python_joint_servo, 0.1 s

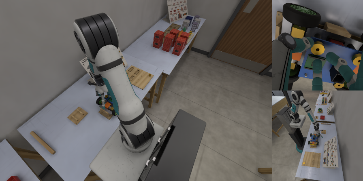R joints 22 27 124 -1 29 104, 456 -164 977, 0 -1 -100, -58 -82 1, 32, tips 0 -24 147, 112 -37 130, 14 19 146, -14 19 147, -113 -37 129. Torso joints 799. Base. Camera -18 125 1735, 32 -49 -81, -83 -55 0
arm.servo_j([0.389, 0.471, 2.157, -0.014, 0.511, 1.810])
arm.gripper.move(0.032)
arm.move_thumb(0.000, -0.024, 0.147)
arm.move_index(0.112, -0.037, 0.130)
arm.move_middle(0.014, 0.019, 0.146)
arm.move_ring(-0.014, 0.019, 0.147)
arm.move_little(-0.113, -0.037, 0.129)
torso.move(0.799)
base.move(0.000, 0.000, 0.000)

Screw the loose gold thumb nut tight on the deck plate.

arm.servo_j([0.390, 0.473, 2.153, -0.006, 0.519, 1.366])
arm.move_index(0.113, -0.037, 0.128)
arm.move_middle(0.014, 0.020, 0.146)
arm.move_ring(-0.014, 0.020, 0.146)
